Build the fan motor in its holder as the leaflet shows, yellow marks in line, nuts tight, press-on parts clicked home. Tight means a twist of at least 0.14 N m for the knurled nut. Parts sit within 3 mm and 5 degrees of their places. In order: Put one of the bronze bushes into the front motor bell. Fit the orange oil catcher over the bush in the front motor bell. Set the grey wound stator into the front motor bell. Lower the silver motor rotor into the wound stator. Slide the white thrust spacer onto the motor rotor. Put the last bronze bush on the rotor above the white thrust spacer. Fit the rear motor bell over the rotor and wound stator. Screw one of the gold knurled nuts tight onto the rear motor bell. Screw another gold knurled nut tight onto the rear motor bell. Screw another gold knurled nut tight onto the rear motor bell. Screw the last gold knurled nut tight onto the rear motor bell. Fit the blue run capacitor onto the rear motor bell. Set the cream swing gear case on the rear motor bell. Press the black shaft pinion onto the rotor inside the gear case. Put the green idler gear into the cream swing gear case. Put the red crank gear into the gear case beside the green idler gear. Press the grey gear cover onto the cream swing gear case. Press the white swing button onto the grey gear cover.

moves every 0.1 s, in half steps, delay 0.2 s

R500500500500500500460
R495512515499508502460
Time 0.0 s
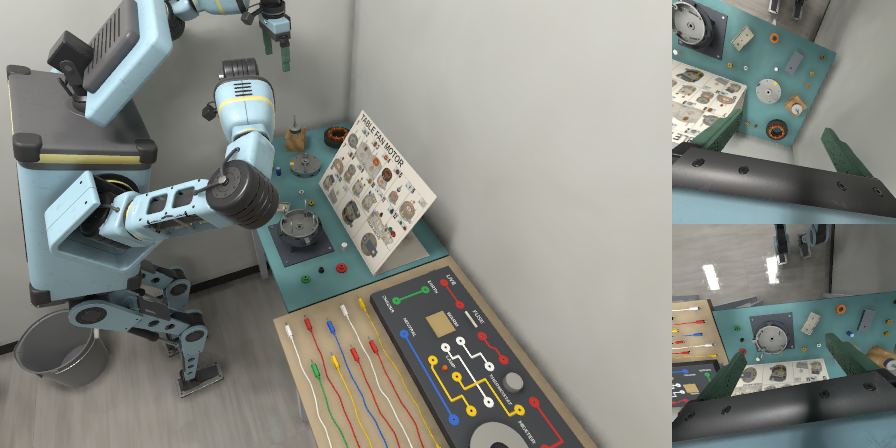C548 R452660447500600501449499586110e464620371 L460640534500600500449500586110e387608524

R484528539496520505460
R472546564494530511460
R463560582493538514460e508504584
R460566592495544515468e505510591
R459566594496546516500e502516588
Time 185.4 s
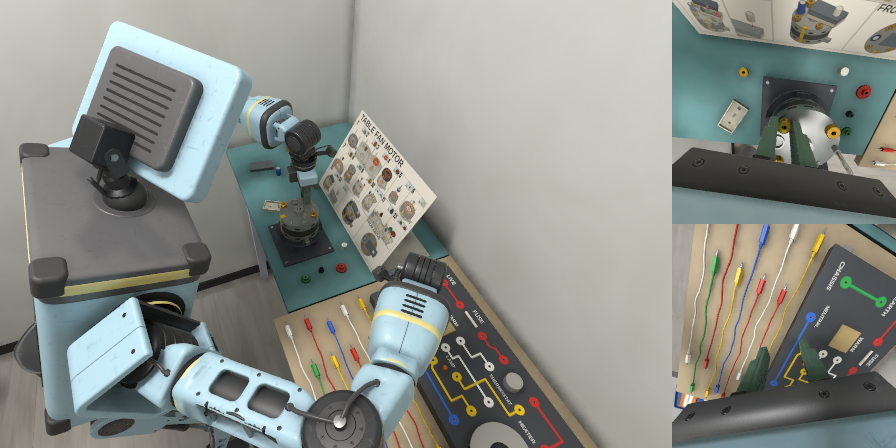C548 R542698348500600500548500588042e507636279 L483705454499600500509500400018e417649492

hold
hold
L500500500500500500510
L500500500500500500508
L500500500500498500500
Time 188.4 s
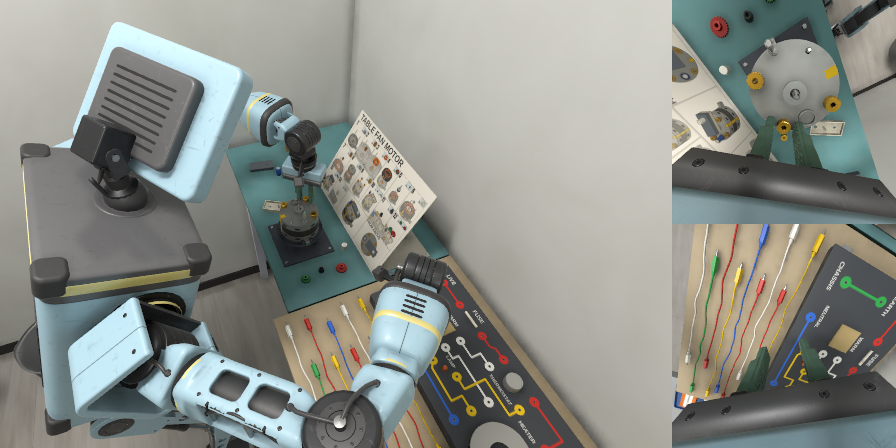C548 R542698348500600500548500588042e507636279 L483705454500600501401500511026e417643491

L500500500500414500500
L500500500500460500500
L500502500
hold
hold
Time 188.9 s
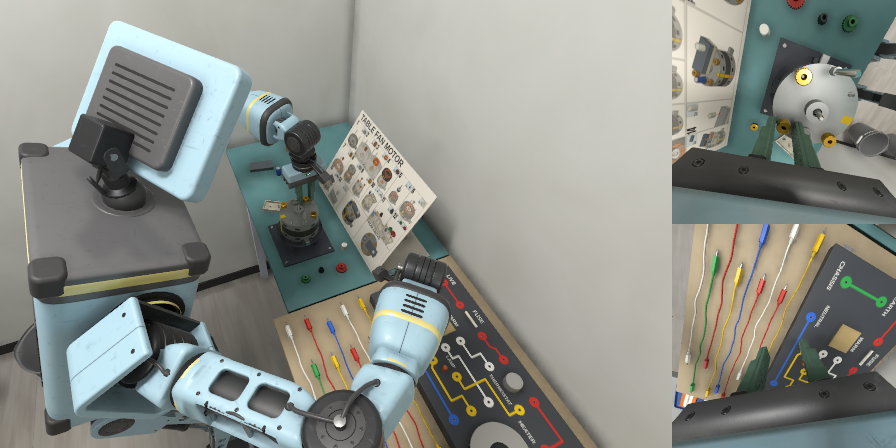C548 R542698348500600500548500588042e507636279 L483705454500600500413500451018e416641491

hold
L500498500500530500500
L500498500500576500500
L500498500500604500500e503508501
L500498500500612500500
L500498500500614500500e498502501
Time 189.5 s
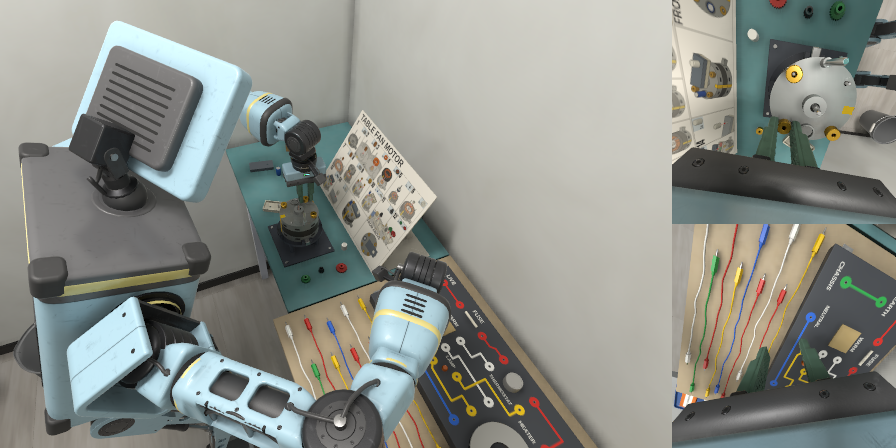C548 R542698348500600500548500588042e507636279 L483705454499600500401499487017e417643491

L500498500500614500500
L500498500500612500500
L500498500500612500500
L500498500500614500500e501506502
L500498500499614498500
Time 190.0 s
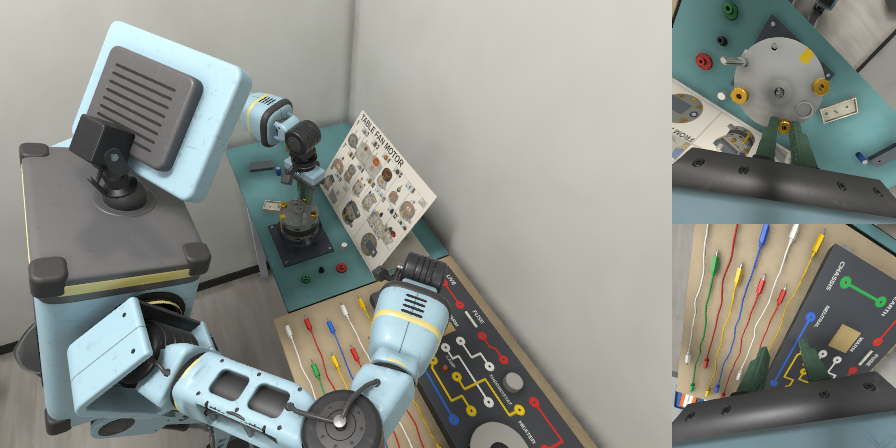C548 R542698348500600500548500588042e507636279 L483705454499600500441499581017e417645491

L500498500499614498500e498502501
L500498500500614500500
L500498500502612499500
L500498500502614499500e498502501
L500498500500612500500
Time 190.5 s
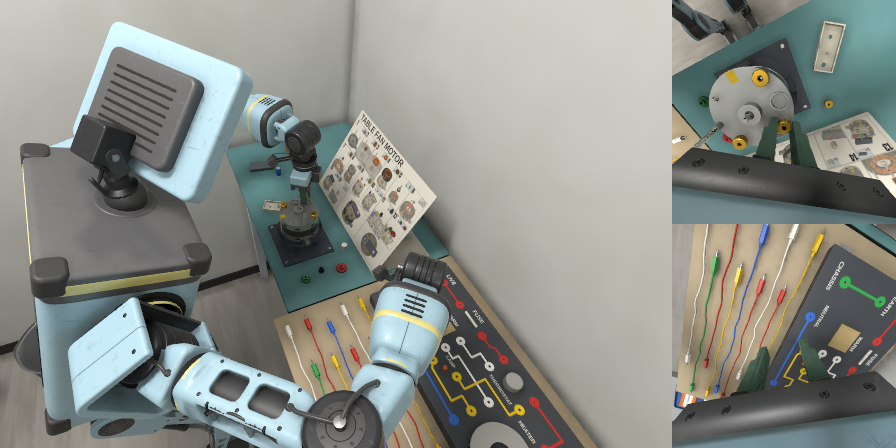C548 R542698348500600500548500588042e507636279 L483705454499600500543500590017e417647492

L500498500500612500500
L500498500500614500500e498500501
L500498500500612500500
L500498500500598500500
L500498500500580500500
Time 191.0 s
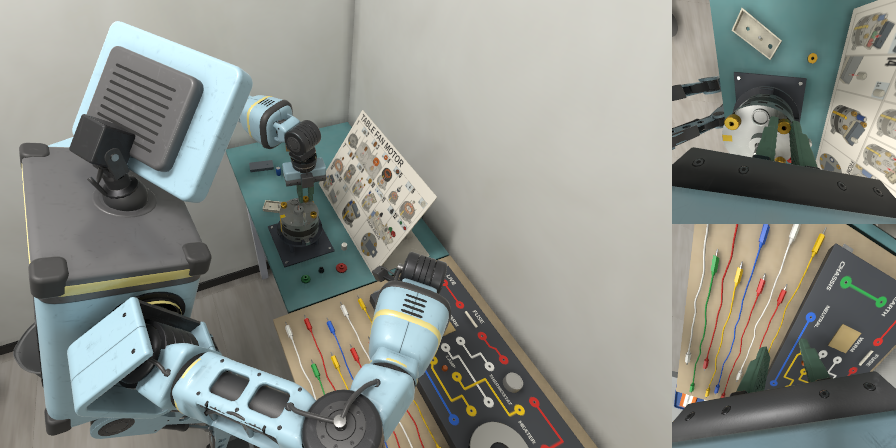C548 R542698348500600500548500588042e507636279 L483705454499600500600501505017e417648492

L500498500500570500500
L500498500500566500500e498498501
L500498500500564500500
L500498500502564499500
L500498500501548497500
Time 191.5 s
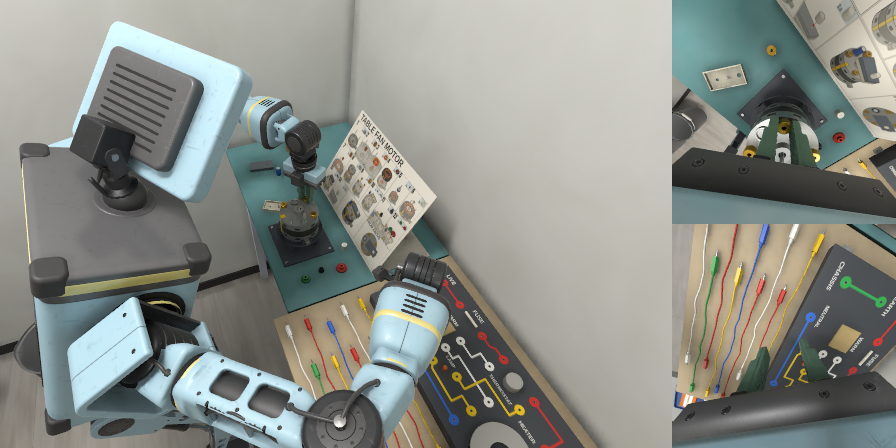C548 R542698348500600500548500588042e507636279 L483705454499600500578501438017e417649492

L500498500500522500500
hold
hold
hold
hold
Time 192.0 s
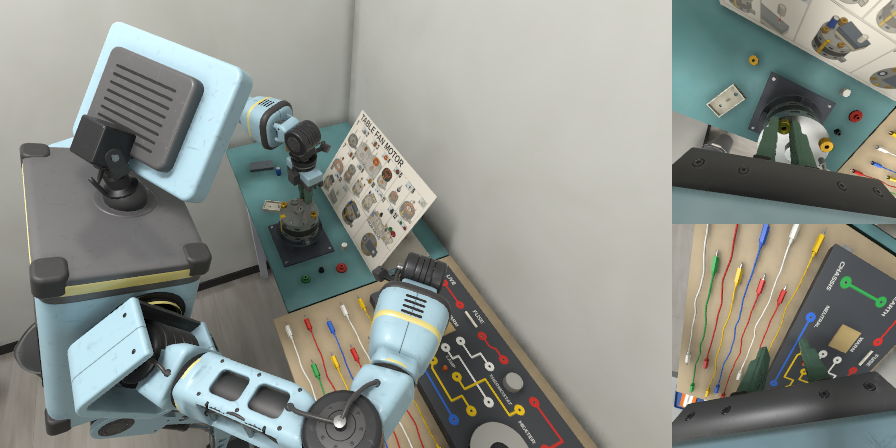C548 R542698348500600500548500588042e507636279 L483705454500600501559501419017e417650492

L498498501
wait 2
L498496501500528500500
L498496501500552500500e498496501
L498496501500538500500
L498496501500514500500
L498496501500506500500
hold
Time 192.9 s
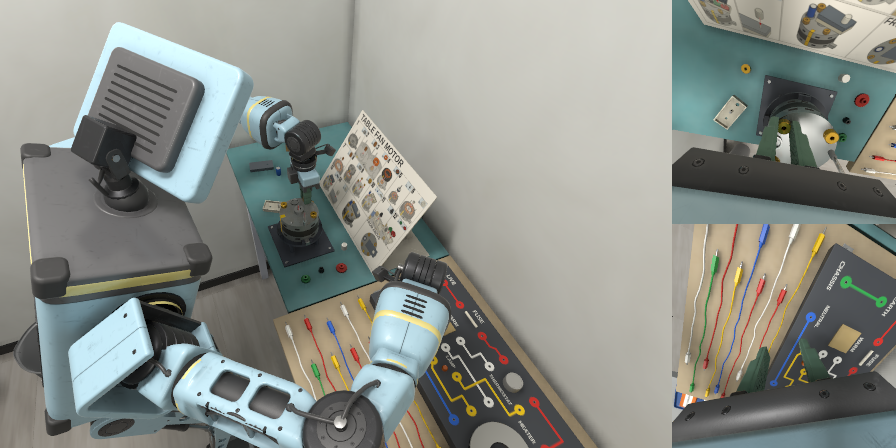C548 R542698348500600500548500588042e507636279 L483705454500600500538500408017e417649492

hold
L498500501
L498502501500502500510
L498504501500502500509
hold
hold
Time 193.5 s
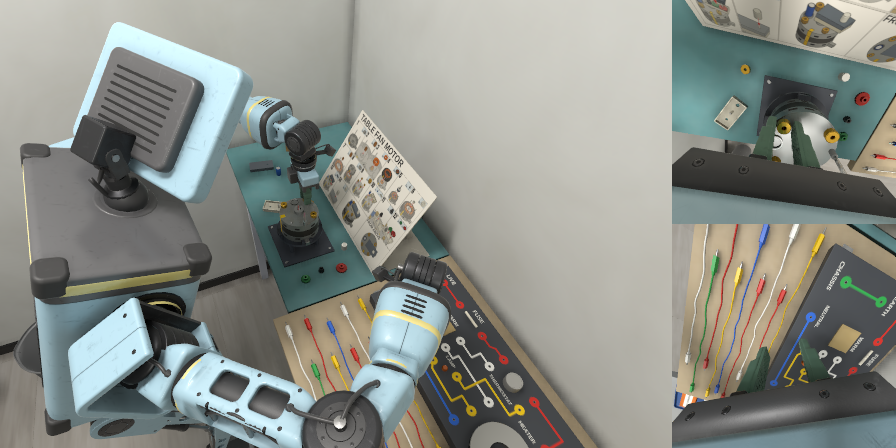C548 R542698348500600500548500588042e507636279 L483706454500600500537500407027e417650492

L500494500
L499468498
L500440500500498500500
L502428499500482500500
L502434503500464500500e498458494
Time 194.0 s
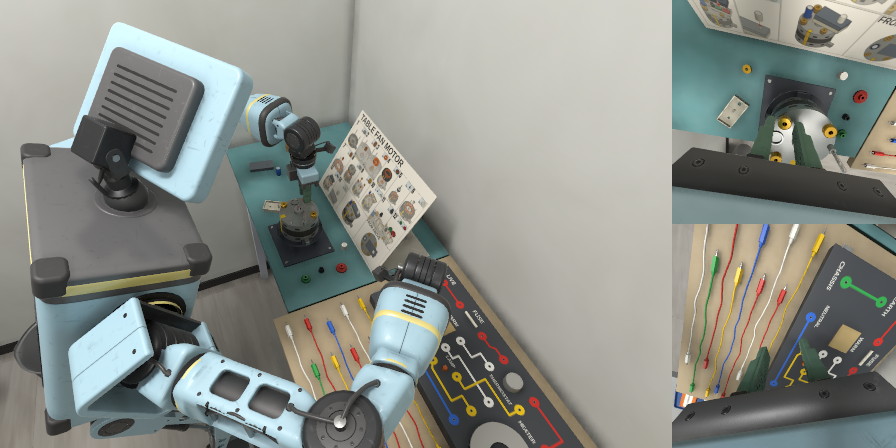C548 R542698348500600500548500588042e507636279 L483699454500600500537500407026e416647492

L505470523500448500500
L508510545500434500506
L506538560498422501500
L504546567500416500500
L502558561500412500500e483520514
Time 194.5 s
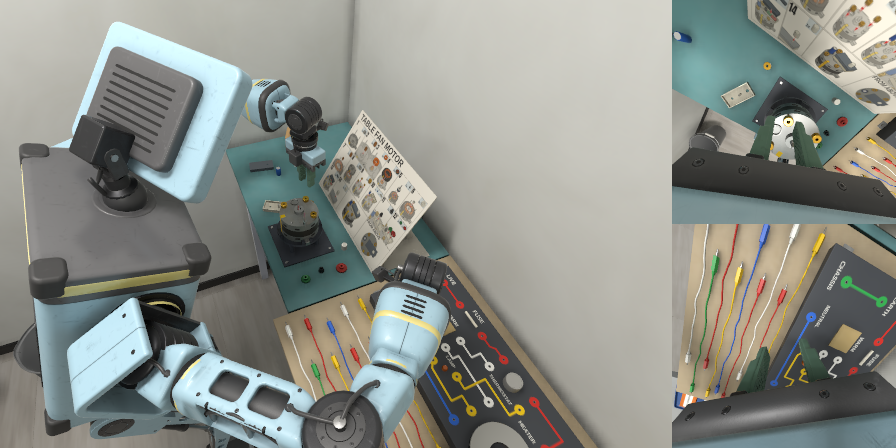C548 R542698348500600500548500588042e507636279 L485694462500600500580500439032e414644493

L501566549500410500500
L501570538500412500500
L502576532500412500500
L503580527500412500500e501532502
L503578522500414500500e500530500
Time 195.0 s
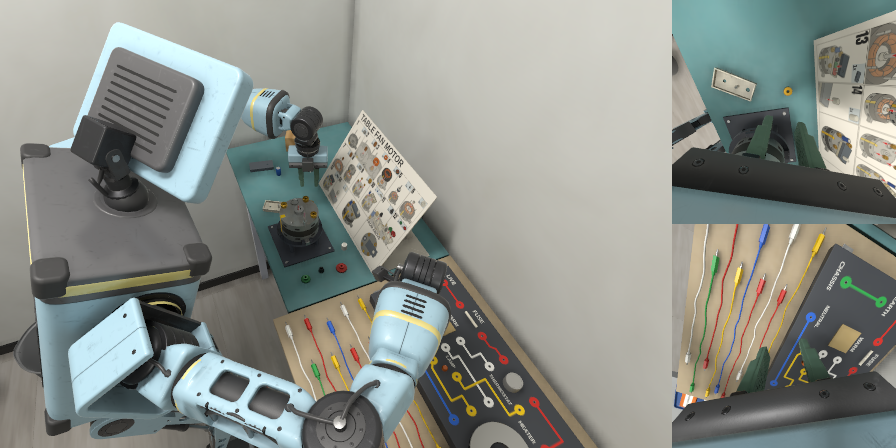C548 R542698348500600500548500588042e507636279 L485713476500600500598500519032e411652496

L502566518500428500500e502528499
L502550513500444500500
L500528507500468500500
L499508503
hold
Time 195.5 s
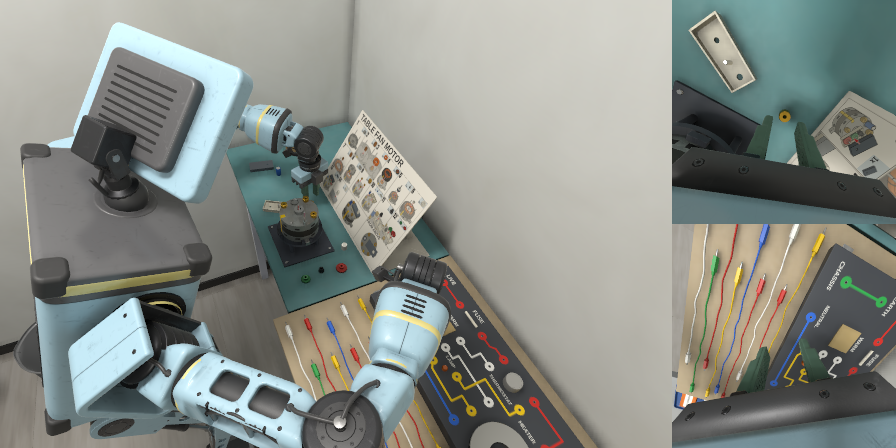C548 R542698348500600500548500588042e507636279 L485729480500600500570500571032e411659495

hold
hold
hold
L502500499
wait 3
L500522500
L500538500
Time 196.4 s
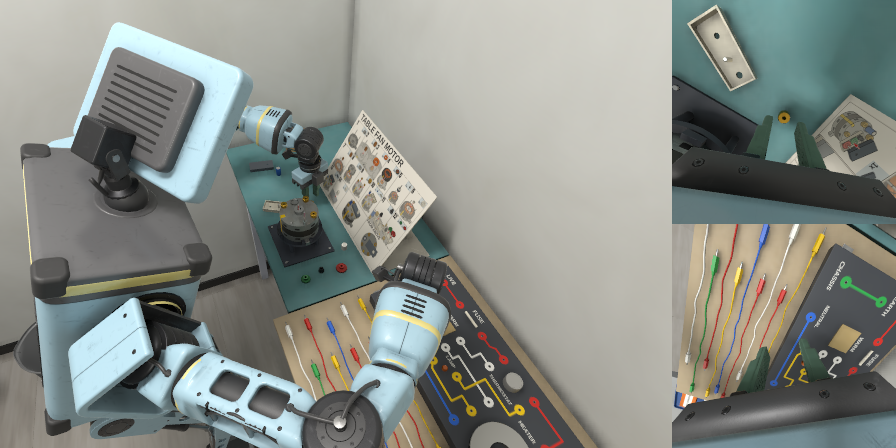C548 R542698348500600500548500588042e507636279 L485729480500600500570500571032e411659495

L500534500
L501520502502500499468
L500510500
hold
hold
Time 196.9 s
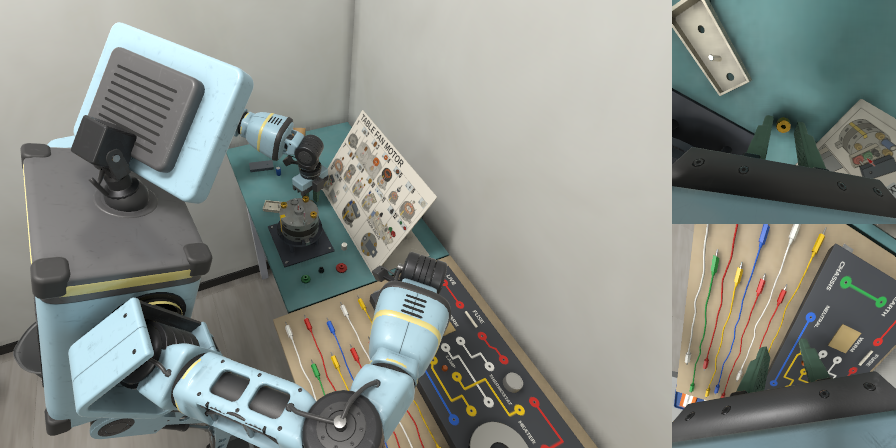C548 R542698348500600500548500588042e507636279 L485736480500600501570500571018e412663495

hold
hold
L500470500498484501500
L500436500498464501500
L499412498500444500500e492454506
L498406494498426501500e495450503
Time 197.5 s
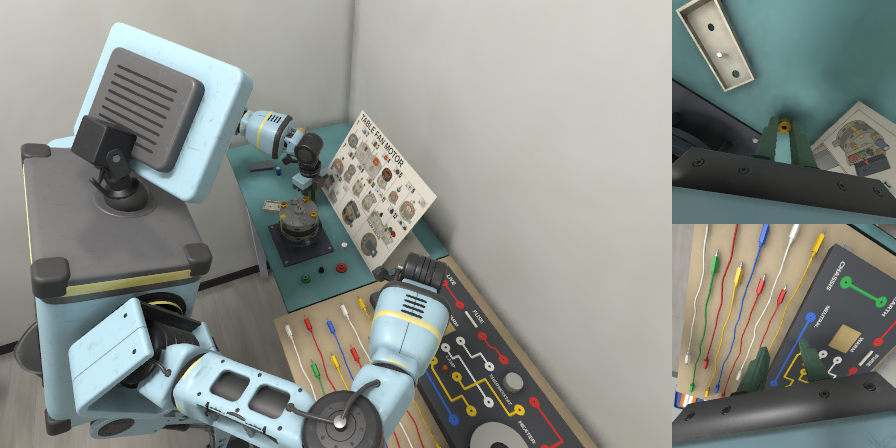C548 R542698348500600500548500588042e507636279 L485729480500600500560500580017e411660495

L498398489498418501500e500450500
L495404482499418503500e499454498
L492408467501416502500e499454496
L489416450498416501500e503458493
L484420436498416501500e503456491
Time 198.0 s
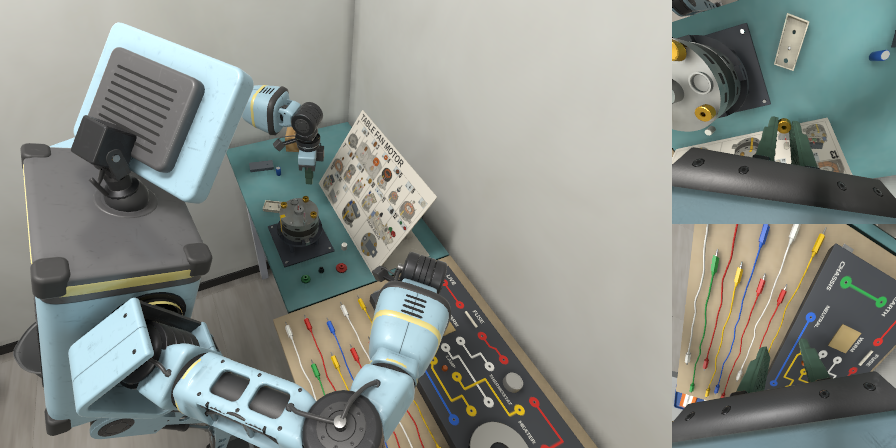C548 R542698348500600500548500588042e507636279 L484703476499600500489500599017e410646496

L483430430498416501500e508458487
L483434427500416500500e507456486
L478442423498416501500e511454483
L478452416498416501500
L479476411499416503500
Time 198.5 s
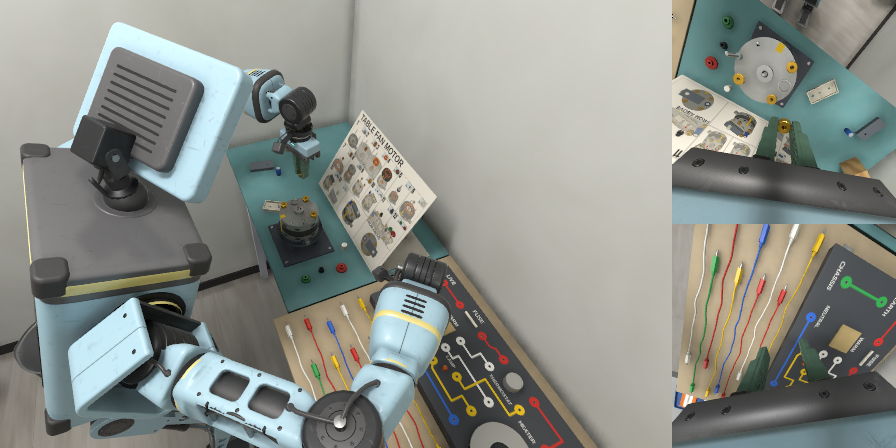C548 R542698348500600500548500588042e507636279 L480683456500600500421500561017e412634492

L482508411500416500500
L485536419500420500500
L491560443498430501500e525504483
L496572469498442501500e519514492
L498572487500466500500e512524499
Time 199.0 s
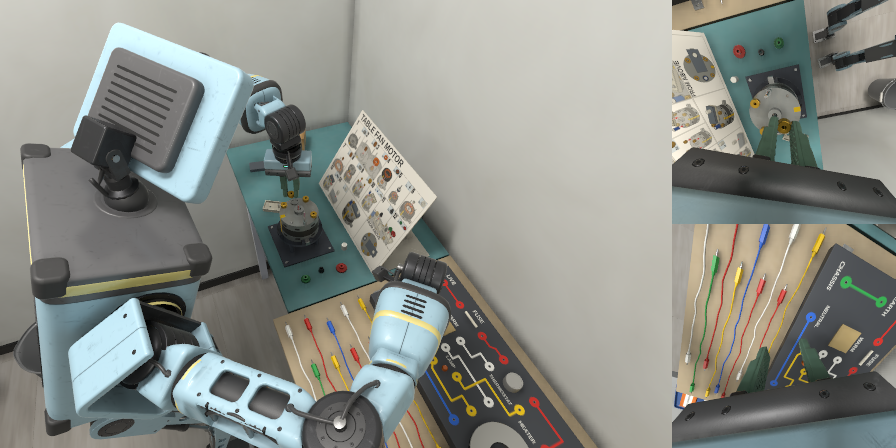C548 R542698348500600500548500588042e507636279 L475687434499600500400499491017e419630486

L499560496
L500536500
L500510500499500498500
hold
hold
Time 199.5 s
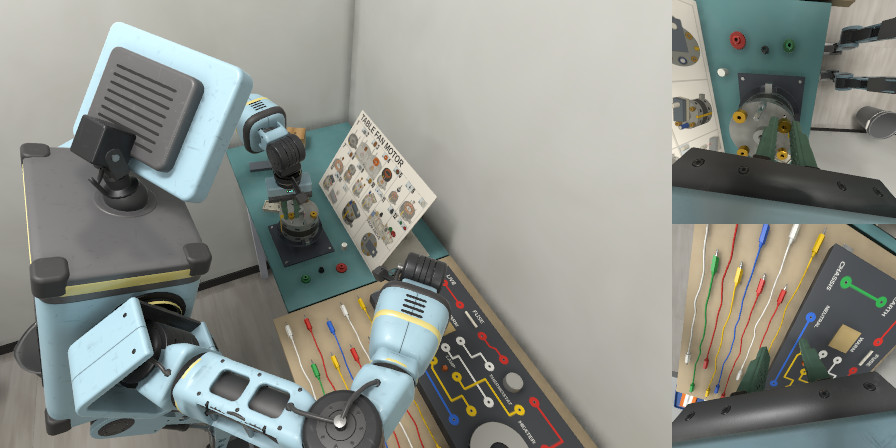C548 R542698348500600500548500588042e507636279 L475700432500600500403500476017e421634486

L498508501
L498516501
L498516501
L500512500
L500512500
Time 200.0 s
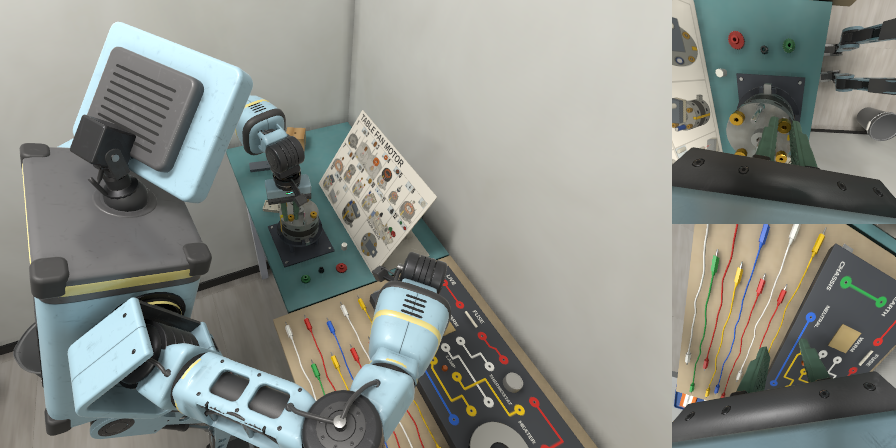C548 R542698348500600500548500588042e507636279 L475702433500600500403500476017e421636486

L500512500
hold
hold
L501502502500550500500
L501500502500600500500e501510502
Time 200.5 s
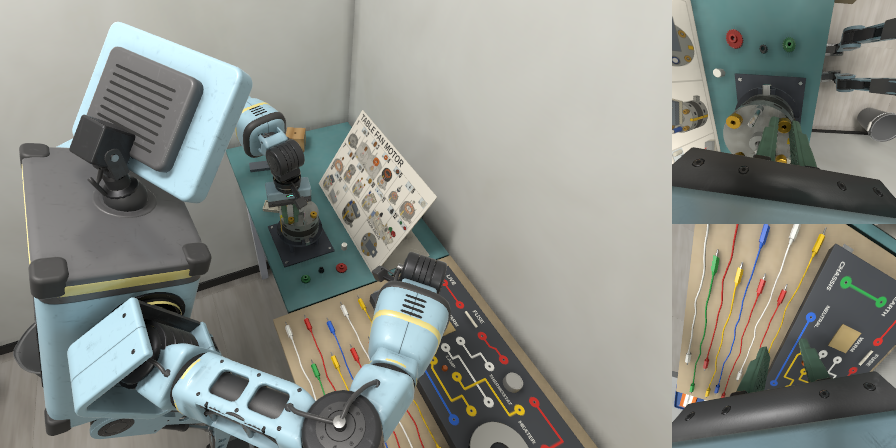C548 R542698348500600500548500588042e507636279 L475704432500600500403500476017e421637487

L501498502502616499500
L501498502502618499500e501508502
L501498502500618500500
L501498502500616500500
L501498502502618499500e499510503
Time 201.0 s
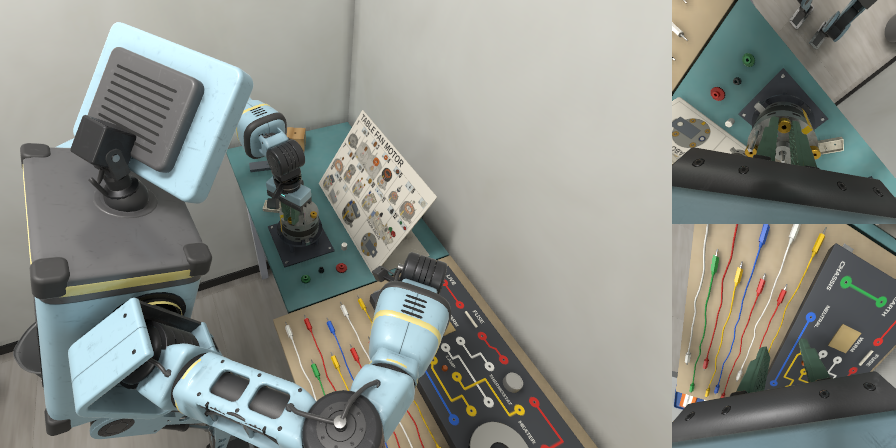C548 R542698348500600500548500588042e507637279 L475704432499600500431500572017e421640487

L499498503501618497500
L499498503500618500500e500504500
L499498503500618500500
L499498503500618500500
L499498503502618499500e499508503
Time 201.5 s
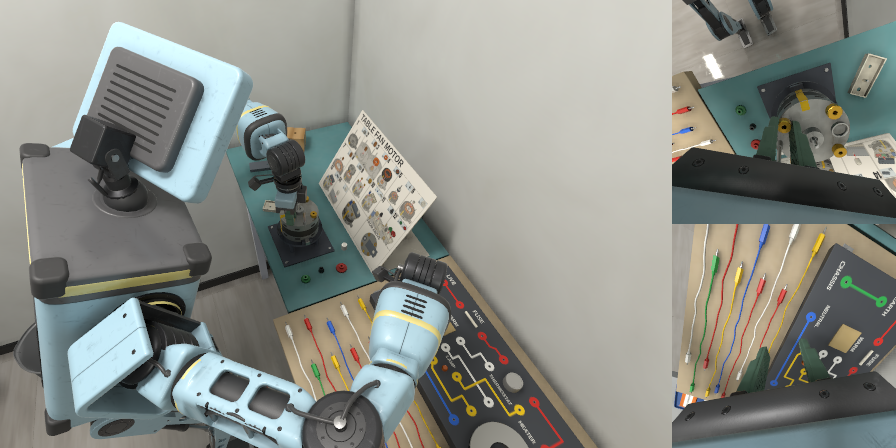C548 R542698348500600500548500588042e507636279 L475704432500600500534501594017e421643488

L499498503502618499500
L499498503502618499500e502502499
L499498503502616499500
L499498503502612499500
L499498503501612497500e500504500
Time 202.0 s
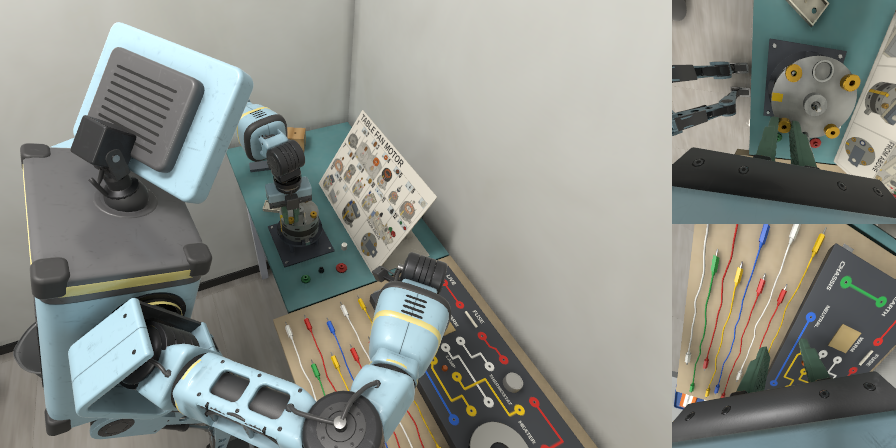C548 R542698348500600500548500588042e507636279 L475704432499600500599501511017e422646488

L499498503501612497500
L499498503502612499500
L501498502502612499500e502504499
L501498502499610498500
L501500502499614498500
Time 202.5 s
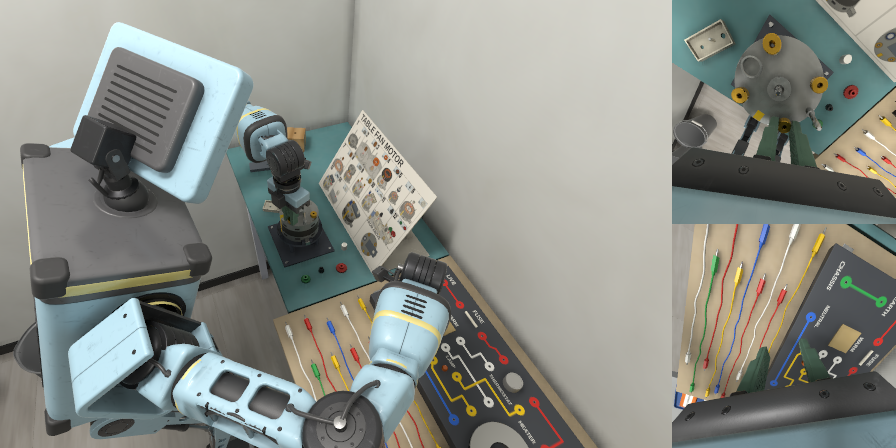C548 R542698348500600500548500588042e507636279 L474704432499600500558500418017e422648488

L502500503501614497500e498502501
L501500502501612497500
L501500502501586497500
L501500502500542500500
hold
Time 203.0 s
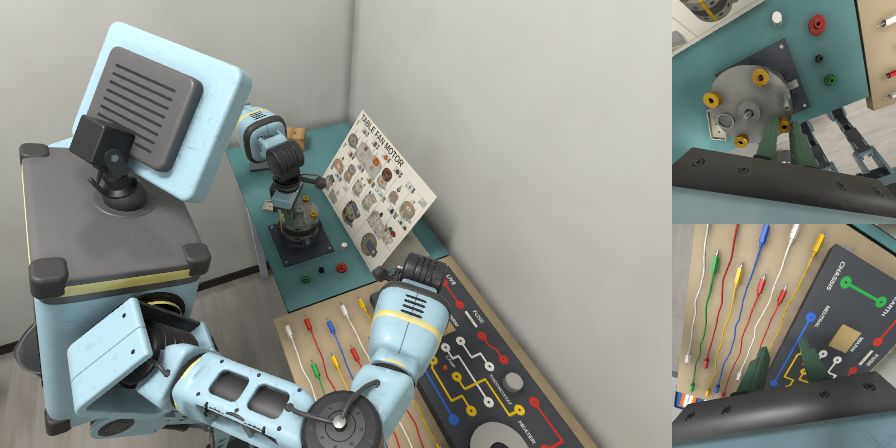C548 R542698348500600500548500588042e507636279 L474704432500600500463500407017e422649488

hold
L501500502500498500510
hold
hold
L500500500500500500500
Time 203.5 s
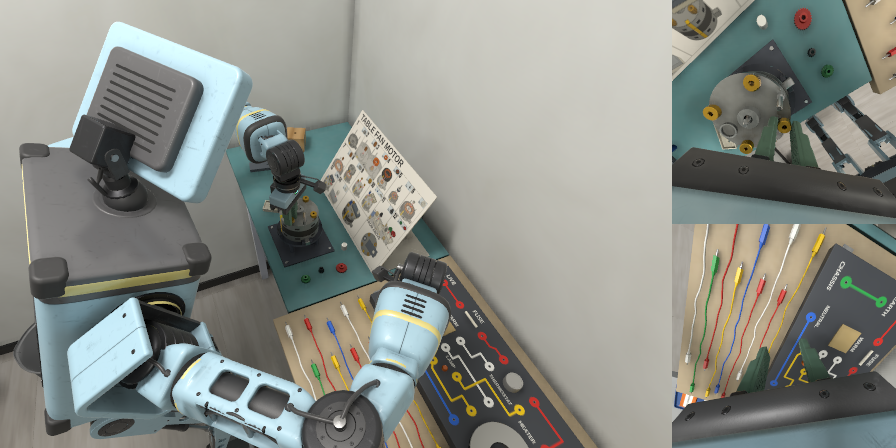C548 R542698348500600500548500588042e507636279 L474704433500600500459500409026e422650488

L499498498500492500500
L500498500500450500500
L502496499500406500500e500488500
L502498499500388500500
L500498500500384500500
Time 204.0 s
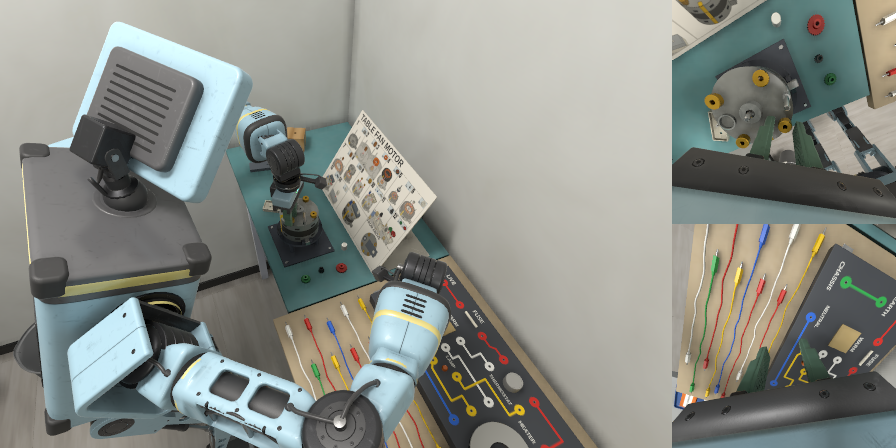C548 R542698348500600500548500588042e507636279 L475704433500600500494500400027e422649488

L500498500500382500500e501490497
L500500500498382501500
L499500498498382501500e501488497
L500502500499384503500
L500500500501384502500
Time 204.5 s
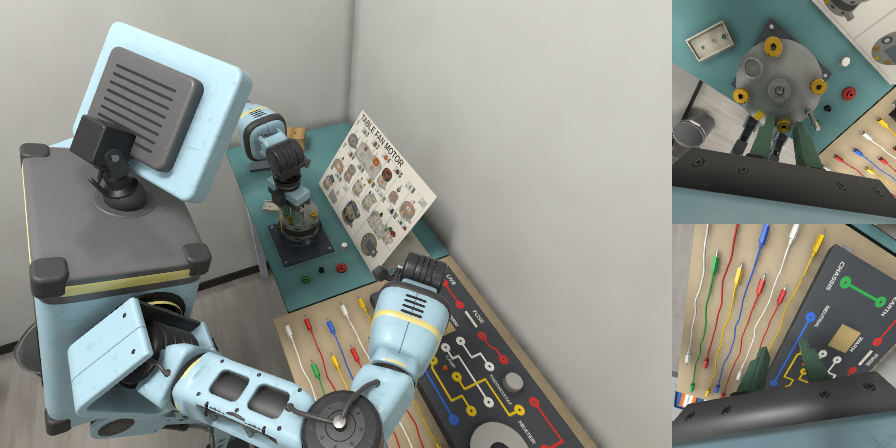C548 R542698348500600500548500588042e507636279 L475704433500600500587500451027e421646488

L500500500500384500500e498494501
L500500500500382500500
L498500501500382500500e499488498
L500500500500384500500
L500500500498384501500e499488498
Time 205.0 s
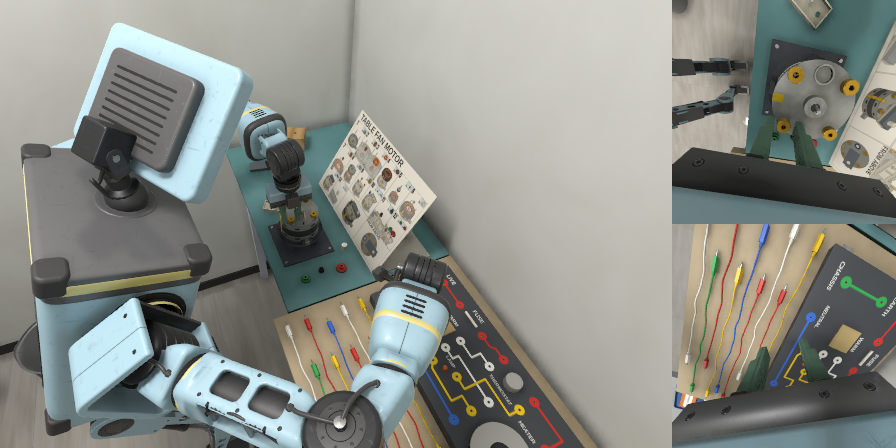C548 R542698348500600500548500588042e507636279 L474704433500600500582500557027e421644488

L500502500498384501500
L500498500500382500500
L500500500500382500500e501490497
L500500500498382501500
L500500500498384501500e501484494
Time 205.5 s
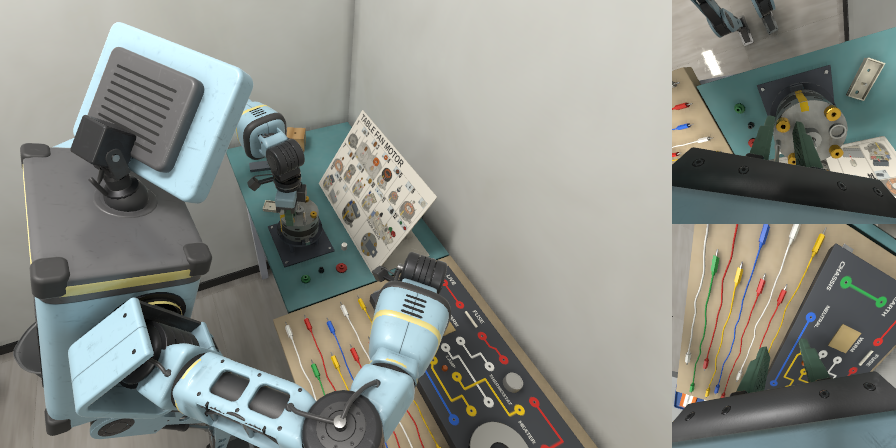C548 R542698348500600500548500588042e507636279 L475704433500600500485500599027e421642488

L500500500500382500500
L500498500500382500500
L500500500498382501500e499490498
L500500500498384501500
L500500500500392500473e499484496
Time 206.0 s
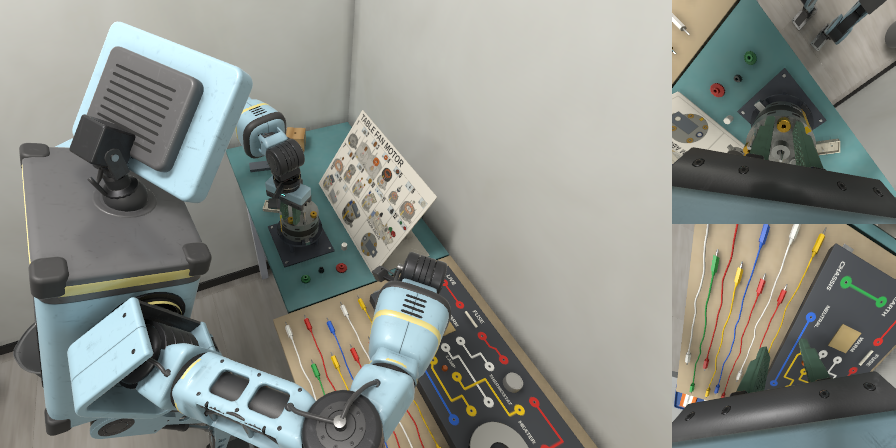C548 R542698348500600500548500588042e507636279 L475704433500600500405500530027e421638487

L500500500500432500500
hold
hold
L500500500500508500500
L500500500500550500500
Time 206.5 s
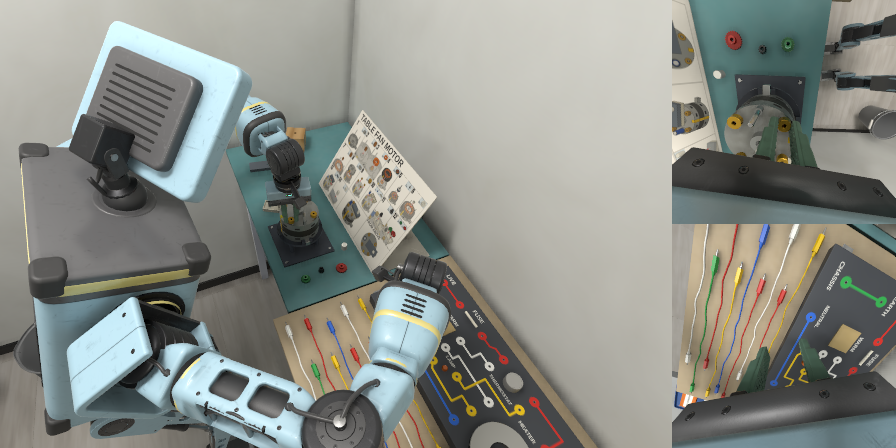C548 R542698348500600500548500588042e507636279 L475704433500600500402500479017e421636486

L500500500500594500500
L500500500500614500500e503510501
L500500500500618500500
L500500500502616499500
L498500501502616499500e499508503
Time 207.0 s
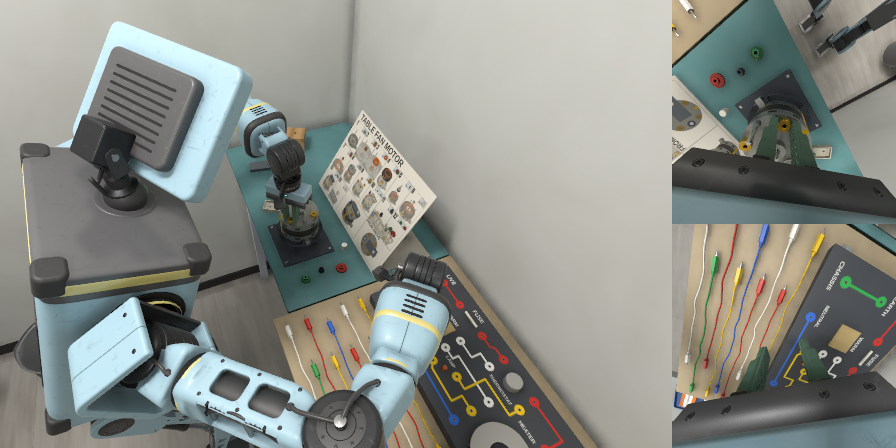C548 R542698348500600500548500588042e507636279 L475704433499600500418500557017e421639487

L498500501500618500500
L498500501500618500500
L498500501500616500500e499510503
L498500501500618500500
L498500501500616500500e502506499
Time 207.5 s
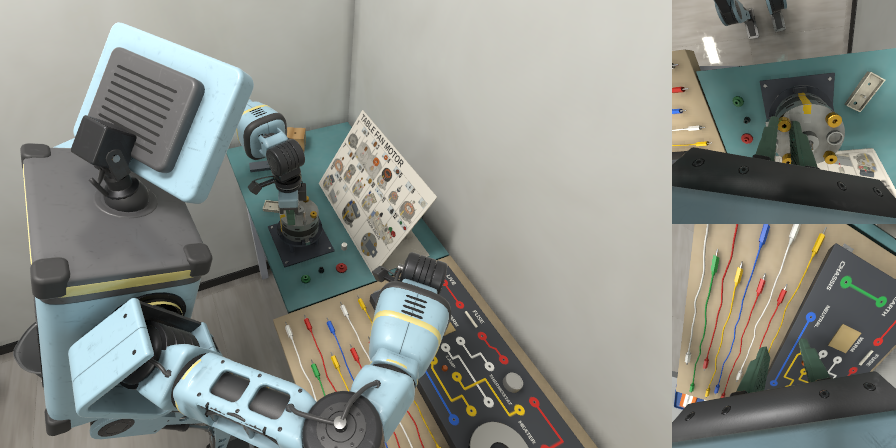C548 R542698348500600500548500588042e507636279 L475704432500600500515500599017e421642488

L499500503500614500500
L499500503502612499500
L499500503502610499500e499508503
L499500503502612499500
L499500503502612499500e502502499
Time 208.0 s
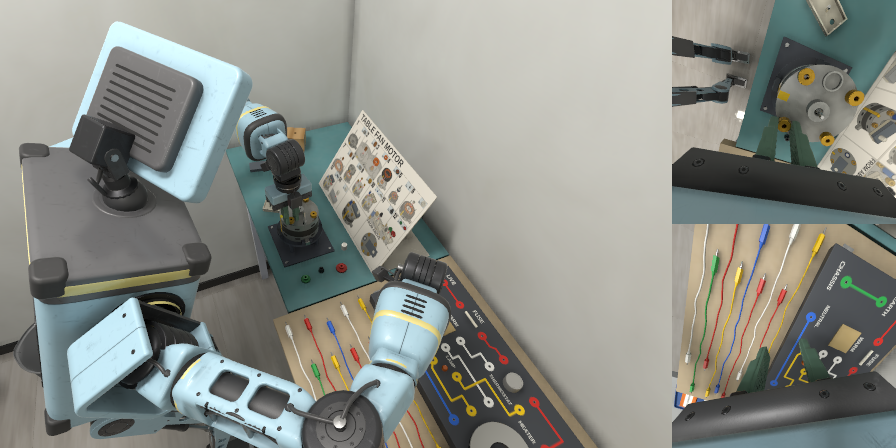C548 R542698348500600500548500588042e507636279 L475704432500600499594501533017e422645488

L501500504502612499500
L501500504501612497500
L501500504501612497500e500506500
L502500503502612499500
L502500503502612499500
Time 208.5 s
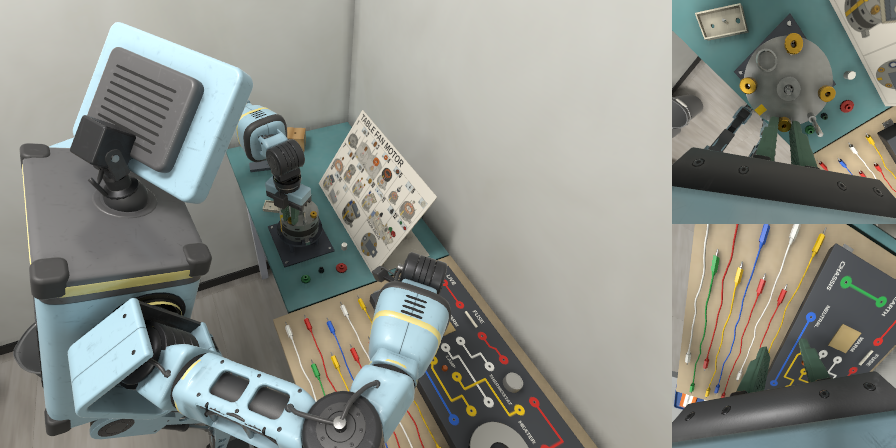C548 R542698348500600500548500588042e507636279 L474704432500600500574500433017e422647488

L502500503499612498500e500502500
L502500503499612498500
L502500503501612497500
L501500502502594499500
L501500502502550499500
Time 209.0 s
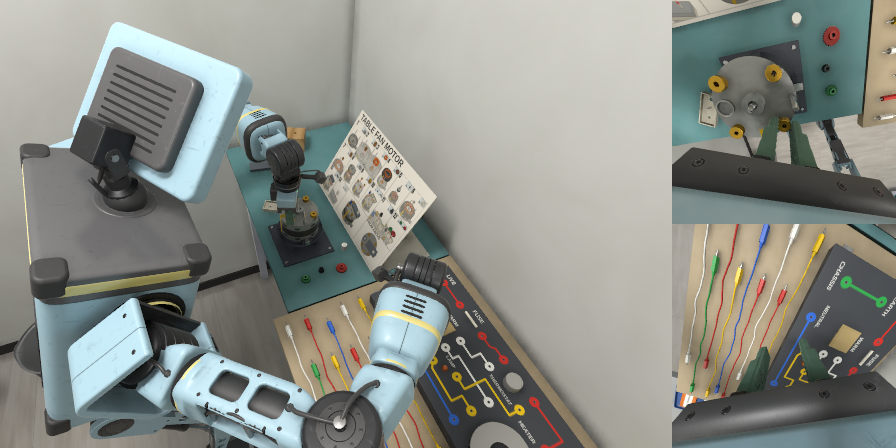C548 R542698348500600500548500588042e507636279 L474704432500600500477499403017e422649488

hold
hold
L503500501500500500510
L503500501500500500509
hold
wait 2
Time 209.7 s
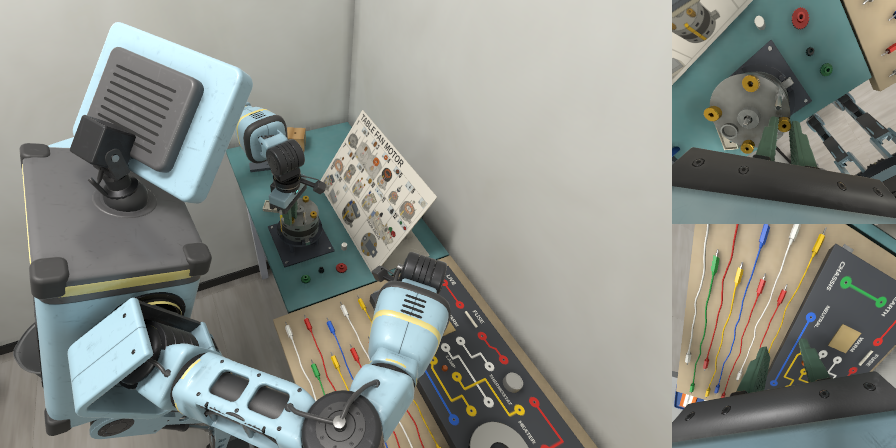C548 R542698348500600500548500588042e507636279 L474704432499600500456500410017e422650488

hold
L500500500500496500500
L500500500500462500500e498492501
L500500500500416500500
L500500500500394500500
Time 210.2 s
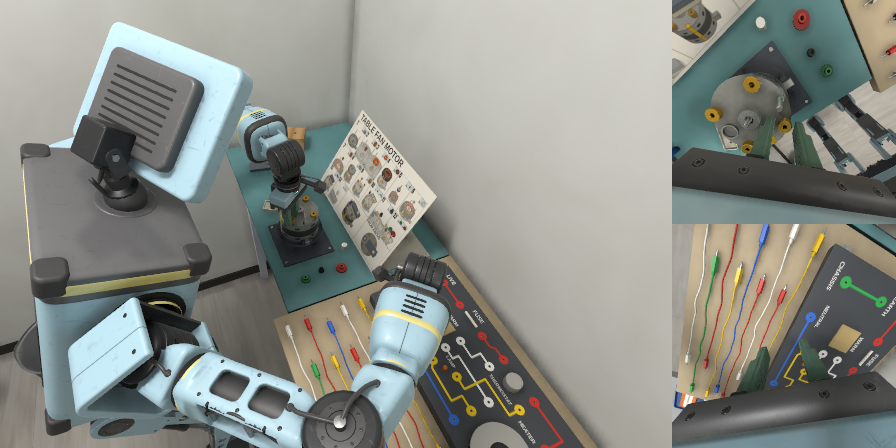C548 R542698348500600500548500588042e507636279 L475704433500600500461500408026e422649488

L500500500500390500500e498494501
L500500500500388500500
L500500500498388501500e499488498
L499500498498390501500
L500500500500388500500
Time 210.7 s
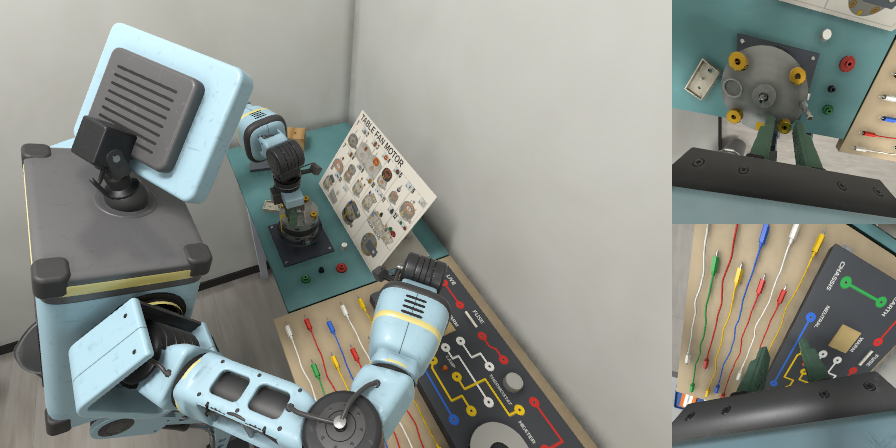C548 R542698348500600500548500588042e507636279 L475704433500600500557500418026e422647488

L498502501501386502500e502496499
L500500500499388503500
L500500500498388501500e501488497
L500500500500388500500
L500498500500388500500
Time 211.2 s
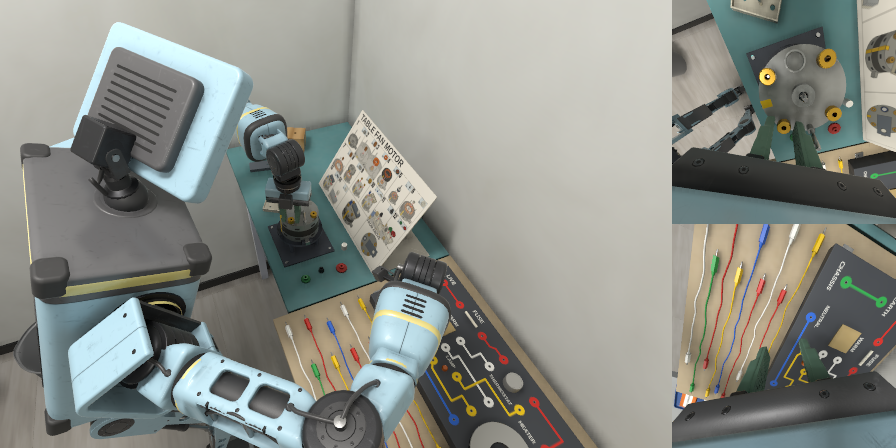C548 R542698348500600500548500588042e507636279 L475704432499600500600501510026e422645488

L499500498500386500500e501488497
L500500500500382500500
L500500500498384501500
L500500500498384501500e501490497
L500500500500382500500
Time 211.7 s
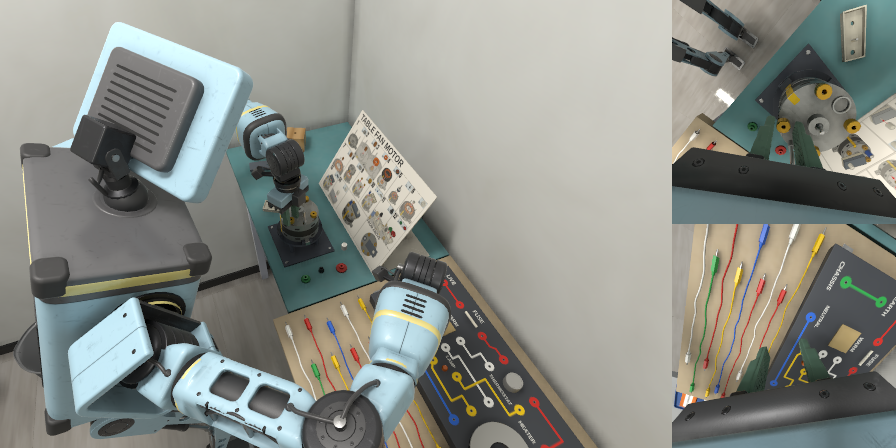C548 R542698348500600500548500588042e507636279 L475704433500600500537500593026e421643488

L500500500500380500500
L500500500498382501500e499488498
L500500500498382501500
L500500500500382500500
L500500500501382502500e501484494
